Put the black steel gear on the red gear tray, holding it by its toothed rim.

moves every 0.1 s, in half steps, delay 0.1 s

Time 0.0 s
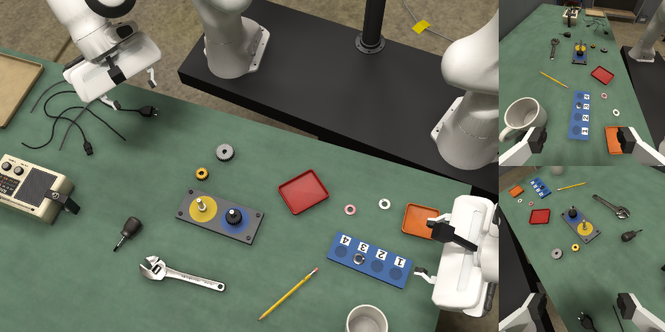C563 R416734413539576449413511452080e478658519 L557735322424555534535491593080e614653410

hold
L485504507500500498500
L462508514497500496481
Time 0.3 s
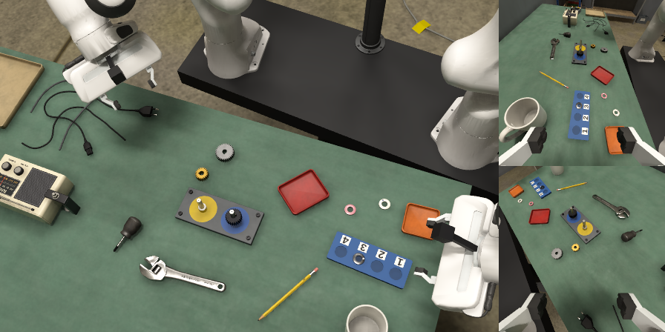C563 R416734413539576448413511452080e478658519 L557735322424555534535491593080e614653410

L433514527495500493500
L414520534492500489500
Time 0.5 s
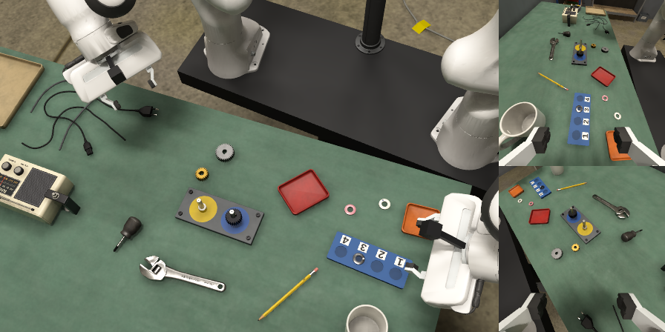C563 R416734413539576448413511452080e478658519 L551737324425557533535491593062e614653411

L401522540492500487500
L397522541492500487500
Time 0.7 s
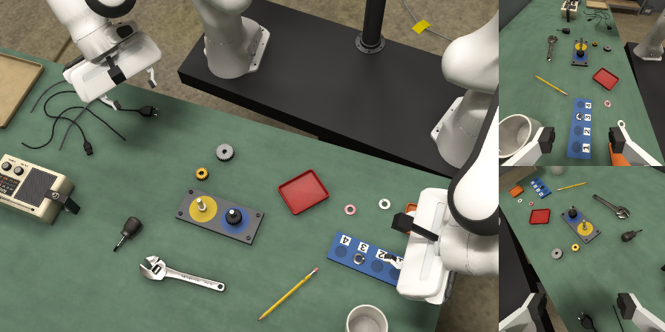C563 R416734413539576449413511452080e478658519 L541739328428561532535492593061e613653412

L399524541492500489500
L399526541492500489500
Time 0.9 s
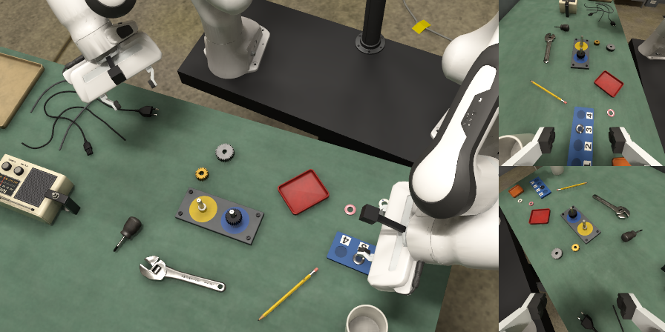C563 R416734413539577449413511452080e478658519 L530741332431565531535493594061e611653413

L399526541492500489500
L399526541492500489500
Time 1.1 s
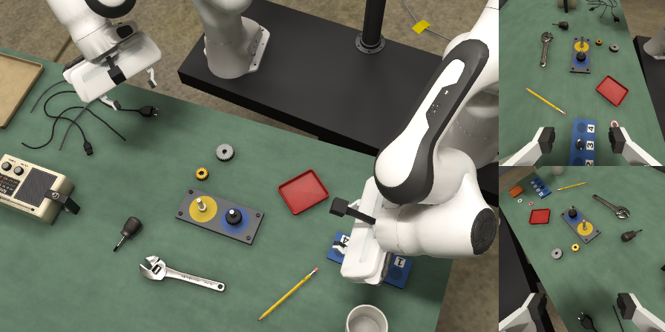C563 R416734413539577449413511452080e478658519 L519744337434569529535494594061e609653412

L399528539492498489500
L399530541492498489500
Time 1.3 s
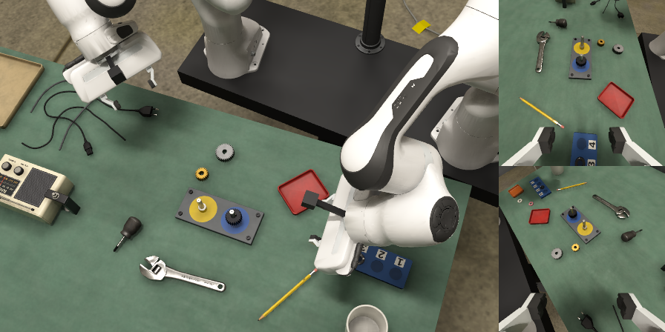C563 R416734413539577449413511452080e478658519 L508747341437573527534495594061e605653410

L399532541492500487500
L401534538492500487500
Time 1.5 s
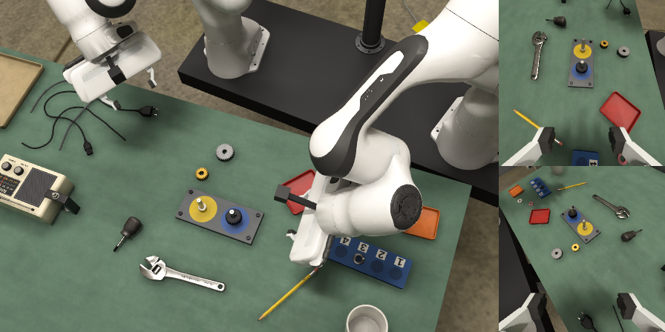C563 R416734413539577448413511452080e478658519 L497750345440576525534496594061e601654407

L401538538490500489500
L403542540491500491500
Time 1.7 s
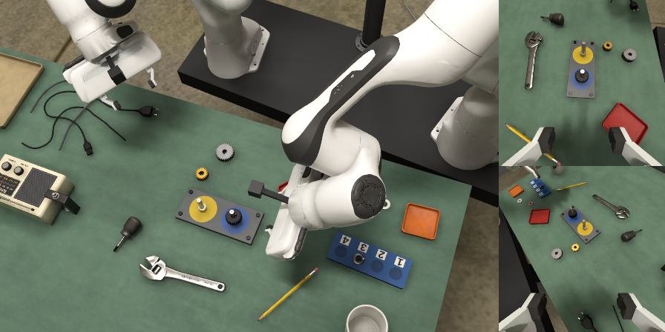C563 R416734413539577448413511452080e478658519 L487754349444580523534496594061e595656403

L409546537492500491500
L418550532492500491500
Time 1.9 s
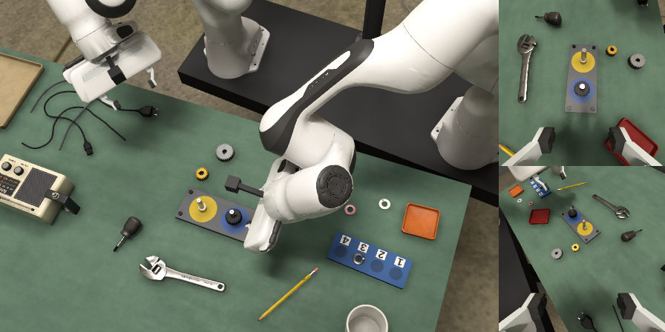C563 R416734413539577448413511452080e478658519 L476759354448583521534498594061e589658398

L437546524493500493500
L456538517495500495500
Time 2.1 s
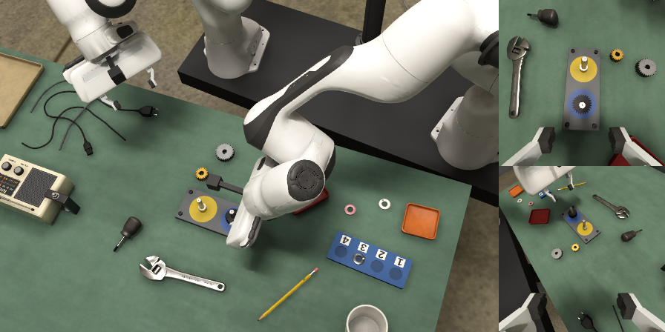C563 R416734413539577448413511452080e478658519 L468764357451585519534499594061e582662394

L477524508
L490512502
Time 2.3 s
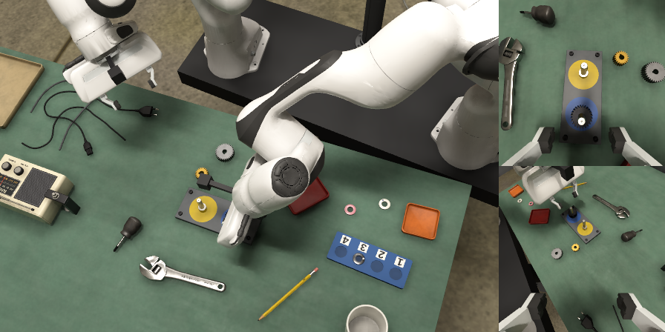C563 R416734413539577448413511452080e478658519 L464768359453586518534500594061e578665392

hold
hold
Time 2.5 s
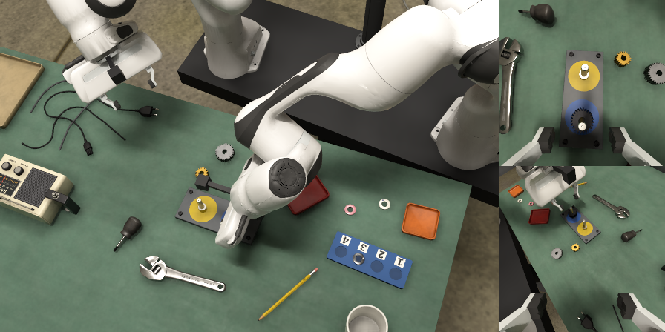C563 R416734413539576448413511452080e478658519 L463769359452586517534500594061e576666391

hold
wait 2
L498526502
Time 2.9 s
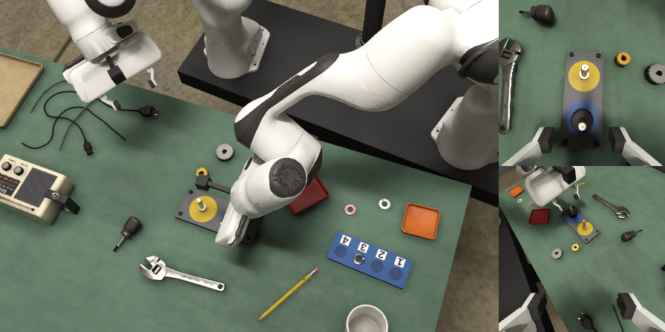C563 R416734413539576448413511452080e478658519 L463769359452586517534500594061e576666391

L496550503500498498500
L496558503
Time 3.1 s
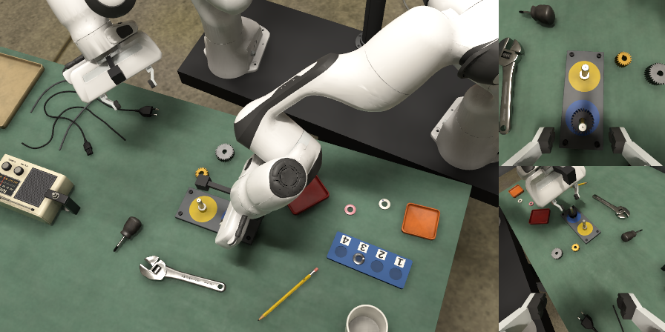C563 R416734413539576448413511452080e478658519 L463770359452586517534500594061e576666391

L498546500
L500532500
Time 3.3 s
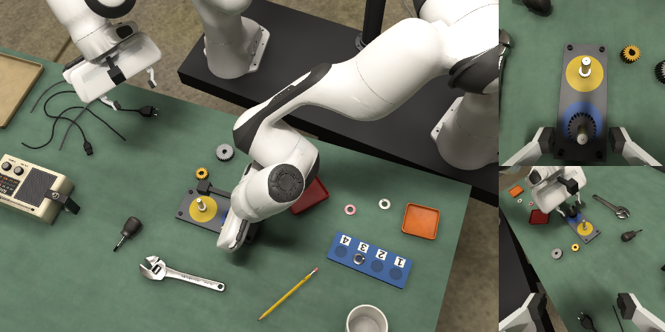C563 R416734413539576449413511452080e478658519 L463777359453587517533500594061e573669389

L500520500
L500508502
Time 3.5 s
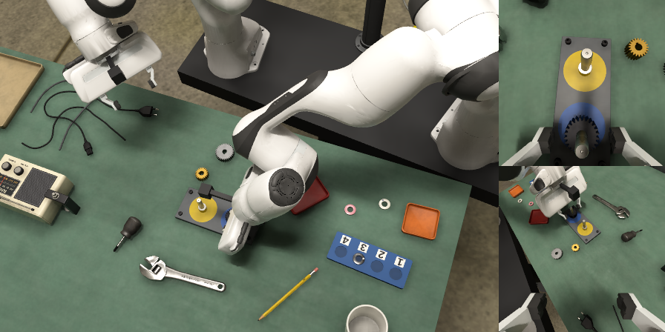C563 R416734413539576448413511452080e478658519 L463781359453587517533500594061e571671387

hold
hold
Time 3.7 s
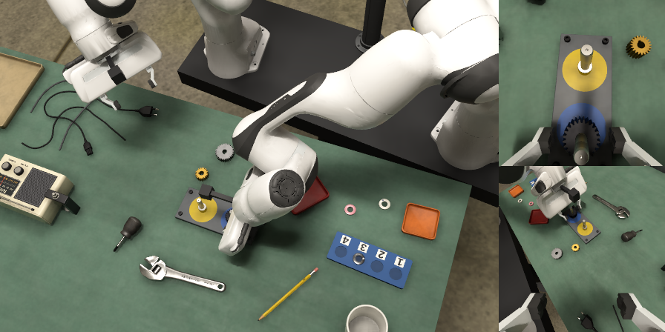C563 R416734413539576448413511452080e478658519 L463782359453587517533500594061e570671387

L500500500500500500460
L500500500500500500460
L500500500500500500460
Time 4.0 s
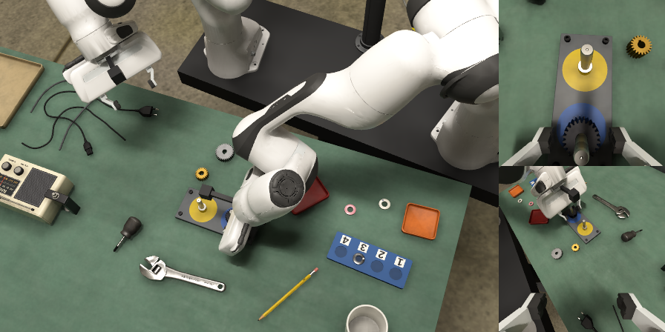C563 R416734413539576448413511452080e478658519 L463782359453587517533500594061e570671387

L500500500500500500460
L500500500500500500461
